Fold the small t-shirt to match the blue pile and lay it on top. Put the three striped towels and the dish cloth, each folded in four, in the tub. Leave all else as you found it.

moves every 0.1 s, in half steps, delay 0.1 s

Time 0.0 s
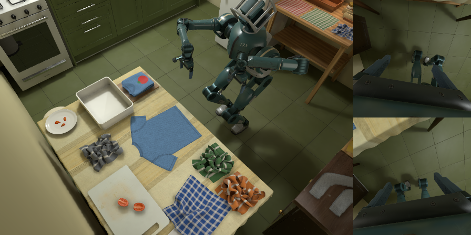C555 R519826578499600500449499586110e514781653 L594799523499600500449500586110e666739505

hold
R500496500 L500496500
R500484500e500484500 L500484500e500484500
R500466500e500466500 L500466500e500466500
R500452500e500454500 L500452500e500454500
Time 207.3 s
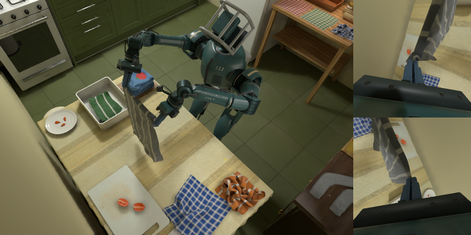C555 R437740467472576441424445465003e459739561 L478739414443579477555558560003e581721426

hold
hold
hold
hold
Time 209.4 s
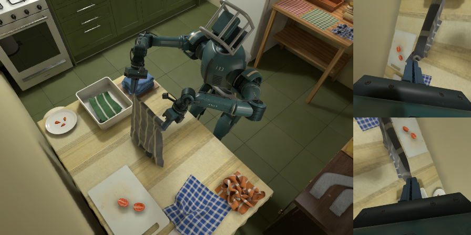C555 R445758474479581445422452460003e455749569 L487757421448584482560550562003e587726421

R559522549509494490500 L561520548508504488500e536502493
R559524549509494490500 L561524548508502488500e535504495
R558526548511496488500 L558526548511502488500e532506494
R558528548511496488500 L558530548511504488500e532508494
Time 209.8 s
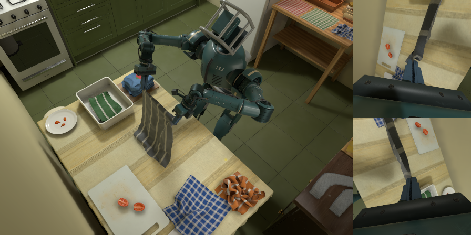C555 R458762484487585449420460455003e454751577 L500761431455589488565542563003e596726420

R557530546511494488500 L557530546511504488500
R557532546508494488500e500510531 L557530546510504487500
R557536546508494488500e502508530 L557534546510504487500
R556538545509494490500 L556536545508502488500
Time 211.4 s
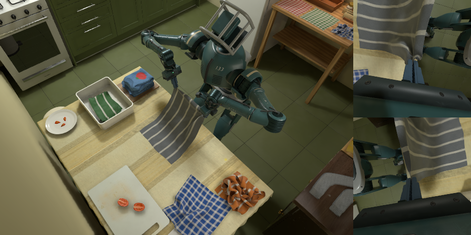C555 R502799519524594475423503437003e456766597 L544798466489598519579497562003e612739415

R516524513505496493500 L516522513505502493500
R508512506 L509512508
R503504503
hold
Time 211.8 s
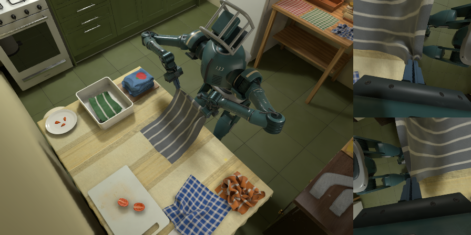C555 R505803521528593478424508435003e456769598 L547802469493597521579492561003e612741414

L499500498
hold
hold
R499500498
L499500498
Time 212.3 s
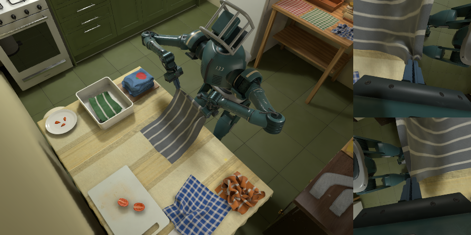C555 R505803521528593478424508435003e456769599 L547802468493597521579492561003e612741414

R499500498
hold
hold
hold
R487500487 L488500489
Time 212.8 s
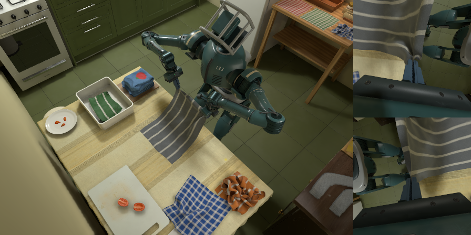C555 R505803521528593478424508435003e456769598 L546802468493597521579492561003e612741414

R472500476498502501500e498492491 L475502476498500501500
R458500462498502504500e494496484 L463502465497500503500
R450500456497502505500e495500478 L455502459497498505500
R448502453495502504500 L453502456495498507500
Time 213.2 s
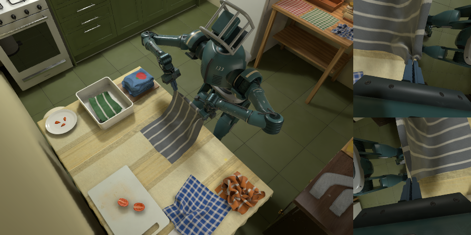C555 R501803518527594478424507436003e456768596 L543802465493598521579493561003e610741414

R445504452495504504500 L452506454495498507500
R447510455497504505500 L453512456495498504500
R447516455495502507500 L451516457495498504500
R449524457495502507500 L453524459495500507500e473504499
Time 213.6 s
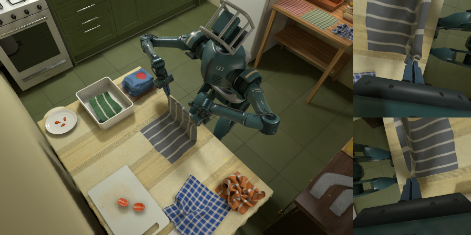C555 R488804506523594474422502437003e455769591 L531803455488598518578498562003e606742413

R450528458497502505500 L455528459495500507500e476502499
R453532459495502504500 L455532459495498504500
R453534459495504504500 L457536461495498504500
R454538460497502505500 L458538462497498505500
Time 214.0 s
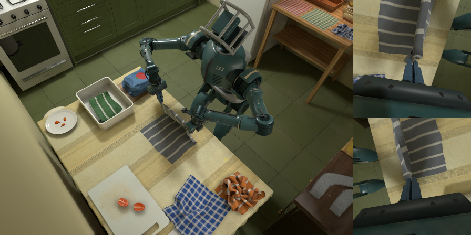C555 R477810497520594471422497438003e455772586 L521809446485598515578503563003e600743413

R455540462497502505500 L461540462497498505500
R459542464 L462544464
R461546465497502503500e502514477 L465546467497500503500
R462550467e502512477 L466550468
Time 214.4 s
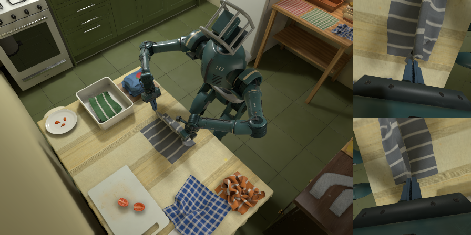C555 R468818489517594469421494439003e455776581 L512818438482598513577506563003e593747413

R463552468 L470552470497500503500e470520502
R464554470498502501500 L473554473e469520503
R469554472 L475554474e471520503
R473556473 L480558475
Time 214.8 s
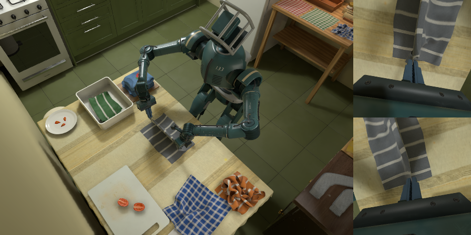C555 R461828483516594468421493440003e456780575 L506827432480597511577508563003e587752413

R474558475500500503500 L484558477
R479554481 L486554483
R486546486 L490546488
R492536494 L494536492
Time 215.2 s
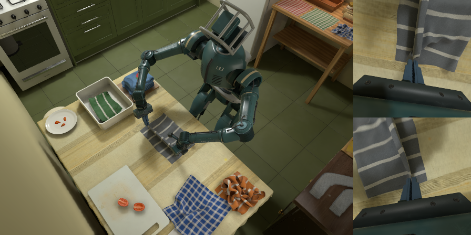C555 R455842477515594468421492440003e458785569 L501841427480597511577508563003e581758414

R495526497 L496526495
R497514500 L499514498
hold
R500500500
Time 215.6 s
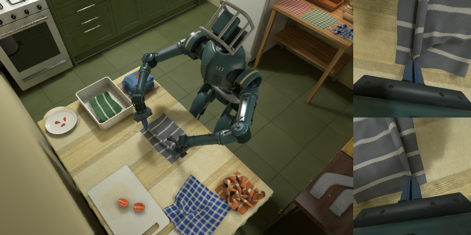C555 R453847476515594468421492440003e459787567 L500847426480597511577509563003e579762414

hold
R500500500500500500526 L500500500500500500525
R496500498 L497500497
R493500495 L495500497
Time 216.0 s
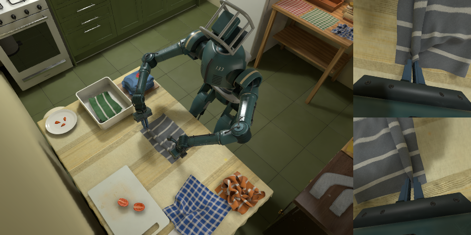C555 R453848476515594468421492440013e459787567 L500847426480597511577509563010e579762414

R492498491 L489500493
R488498489 L487500490
R483500486 L483500486
R480500485 L480498485
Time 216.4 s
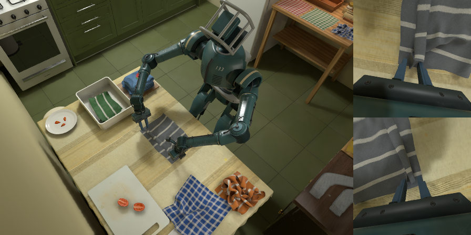C555 R451847474515594468421492440029e459787565 L498847424480597511577509563028e578763414

R482496484 L480496485
R483490486 L483490486
R487480487 L485482489e490488503
R491470492 L491470492
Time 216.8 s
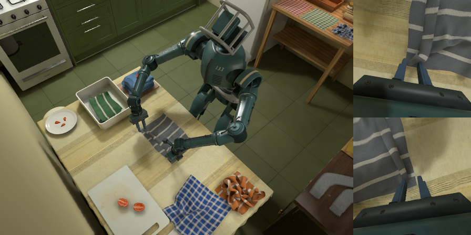C555 R447846471515594468421492440029e460787561 L494845421480597511577509563028e575764416

R495458497 L495458497
R497446500 L497446497
R498430501e489464506 L499430498
R500422500e489460506 L499422498
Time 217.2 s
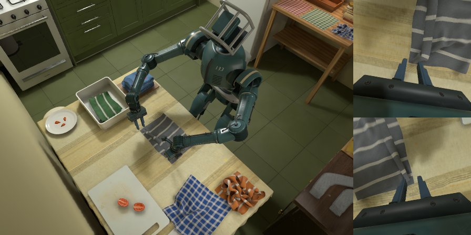C555 R446838470515594468421492440029e459783560 L493837420480597511577509563028e575759415

R500450500e494474502 L500448500
R500484500 L500484500
hold
hold
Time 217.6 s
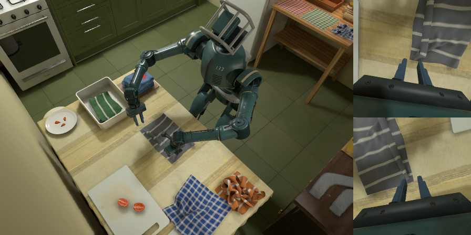C555 R446827470514594468420492440029e457778561 L493827420480597511577509563028e577754415

R504498502502508499540 L504500505497508500540
R508498504503518497540 L509500508496518498540
R512498505504526499540 L512500511494528499540
R515498508506530498540 L514500514494532499540
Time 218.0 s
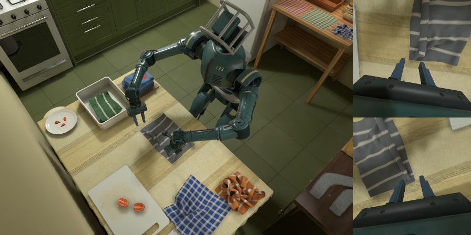C555 R447827471513594468415493447043e457778562 L494827421481598510582510556042e577754415

R516496507506534498500 L514500517493536498500
R518498506506534498500 L511500517493536498500e498494501
R518498506507534496500 L511500517493536498500e497488503
R517500504507534496500 L511500517493536498500e498492501
